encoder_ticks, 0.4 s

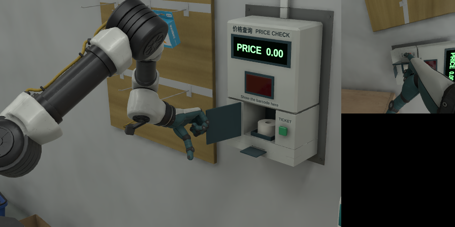R joints -33 136 99 -128 54 -107, 458 -550 1073, -12 -64 -76, 92 -36 17, 96, tips 15 -37 106, 27 143 97, 5 40 64, -10 38 58, -18 29 68. Torso joints 372. Camera -823 -523 1612, 94 4 -33, 3 -100 -4
1675,3592,3177,591,2663,833,96,15,-37,106,27,143,97,5,40,64,-10,38,58,-18,29,68,372

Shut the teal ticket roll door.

1688,3497,3200,468,2795,851,96,15,-36,106,26,143,97,5,40,64,-10,37,59,-18,32,61,372
